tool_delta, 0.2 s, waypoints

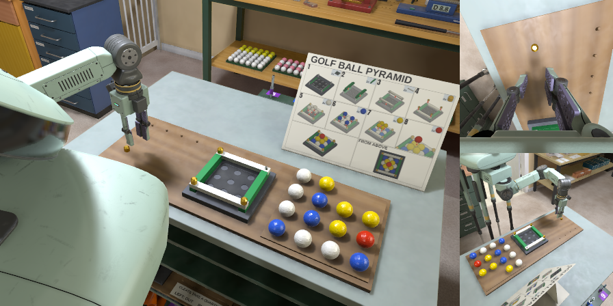R -237 612 798, 0 100 0, 62 0 78, 33. Base. Camera 703, 3 64 77, 100 -4 0

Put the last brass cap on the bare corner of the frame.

R542497513500501500500 B500500500
